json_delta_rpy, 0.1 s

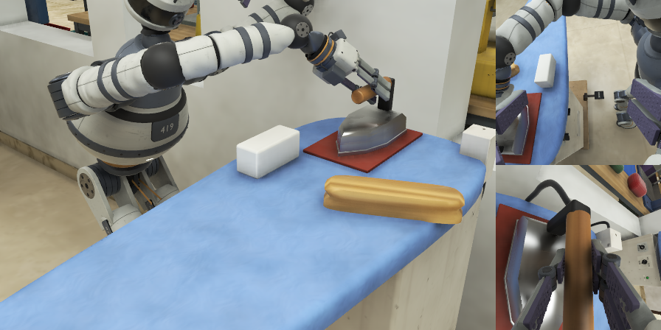R 566 184 108, 50 61 -61, 77 0 63, 28. L 266 162 274, 13 -74 -66, -98 -1 -19, 120. Camera 1119 -880 514, -59 68 -44, 76 65 -1

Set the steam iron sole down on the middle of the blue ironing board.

{"right": {"position": {"x": 0.1, "y": 0.0, "z": 11.0}, "grip": 0.16}}
